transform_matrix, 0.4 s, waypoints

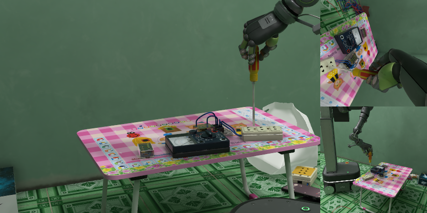R 265 -411 521, 33 -48 -81, 76 65 -8, 16, tips 16 36 112, 25 66 113, 2 69 115, -12 46 59, -26 43 54. Camera -175 918 766, 47 -85 -26, -88 -47 -5
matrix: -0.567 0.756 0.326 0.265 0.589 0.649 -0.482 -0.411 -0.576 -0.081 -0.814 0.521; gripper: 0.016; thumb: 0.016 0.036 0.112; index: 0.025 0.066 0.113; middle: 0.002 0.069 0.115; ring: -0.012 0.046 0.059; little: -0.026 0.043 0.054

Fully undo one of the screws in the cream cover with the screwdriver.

matrix: -0.013 0.996 -0.087 0.270 0.819 -0.039 -0.573 -0.409 -0.574 -0.079 -0.815 0.522; gripper: 0.001; thumb: 0.023 0.069 0.094; index: 0.023 0.050 0.108; middle: 0.005 0.048 0.105; ring: -0.012 0.047 0.059; little: -0.025 0.043 0.054
